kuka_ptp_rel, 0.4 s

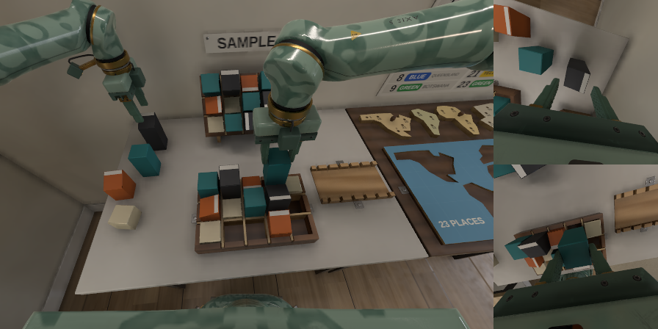R joints 116 25 -105 112 -108 92 -128, 431 -70 182, 0 0 -100, 8 -100 0, 48. L joints 102 37 -97 65 -119 103 -88, 622 299 156, 0 0 -100, 99 12 0, 61. Torso joints 264. Base. Camera 170 0 527, 57 0 -82, -1 -100 0

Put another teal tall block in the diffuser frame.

R: PTP_REL {A1 -4.41, A2 -0.77, A3 -2.61, A4 -0.34, A5 -3.83, A6 -3.78, A7 2.75}
R: GRIP(38.0)
L: PTP_REL {A1 0.02, A2 0.04, A3 0.01, A4 0.09, A5 -0.02, A6 0.01, A7 0.05}
